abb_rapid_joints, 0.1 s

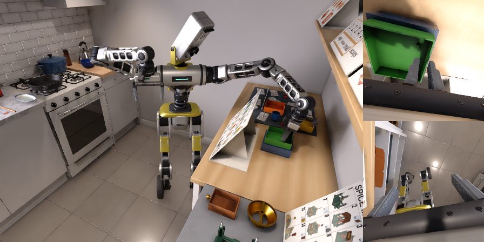R joints 137 44 -106 107 -54 97 -119, 365 -173 1185, 0 0 -100, 0 -100 0, 110. L joints -54 128 20 58 -41 79 42, 455 502 989, -11 -17 -98, 85 -53 0, 18. Torso joints 429. Base. Camera 1286 -83 1632, -84 6 -53, 7 100 0
T_ROB_R: MoveAbsJ [136.7,43.6,-106.2,106.7,-53.6,97.2,-119.4], vmax, fine, tool0;
T_ROB_R: g_MoveTo 110.0;
T_ROB_L: MoveAbsJ [-54.4,127.6,20.3,58.4,-41.1,79.4,41.6], vmax, fine, tool0;
T_ROB_L: g_MoveTo 18.4;
Set_torso [428.7];
Set_base [0.0,0.0,0.0];

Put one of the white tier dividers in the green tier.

T_ROB_R: MoveAbsJ [136.8,43.5,-106.2,106.8,-53.5,97.2,-119.3], vmax, fine, tool0;
T_ROB_L: MoveAbsJ [-39.7,120.3,12.6,69.6,-47.4,79.0,47.2], vmax, fine, tool0;
